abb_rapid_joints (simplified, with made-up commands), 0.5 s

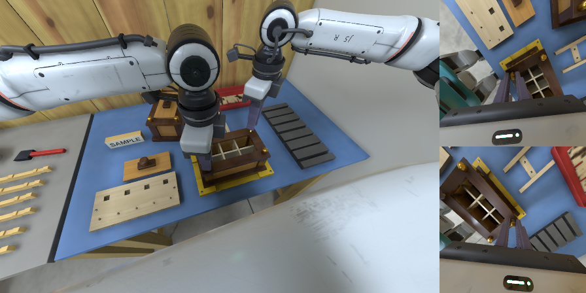R joints 99 53 -92 110 -83 93 -162, 431 -237 994, 0 0 -100, 63 -77 0, 17. L joints 96 4 -87 101 97 -92 163, 338 -56 995, 0 0 -100, 91 -41 0, 17. Torso joints 380. Base. Head -19 54. Camera 139 -24 1339, 56 -19 -81, -32 -95 0
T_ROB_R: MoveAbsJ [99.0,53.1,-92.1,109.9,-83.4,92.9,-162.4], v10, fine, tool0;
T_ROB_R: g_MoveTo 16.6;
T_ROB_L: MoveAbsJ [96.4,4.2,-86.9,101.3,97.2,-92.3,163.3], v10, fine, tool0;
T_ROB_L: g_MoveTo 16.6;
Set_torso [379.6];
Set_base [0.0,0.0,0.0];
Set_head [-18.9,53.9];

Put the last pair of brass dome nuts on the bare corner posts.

T_ROB_R: MoveAbsJ [97.9,53.2,-92.5,110.2,-84.4,91.9,-162.1], v20, fine, tool0;
T_ROB_R: g_MoveTo 0.0;
T_ROB_L: MoveAbsJ [95.4,4.0,-87.9,101.5,96.0,-91.4,163.3], v30, fine, tool0;
T_ROB_L: g_MoveTo 0.5;
Set_base [-0.2,0.0,0.0];
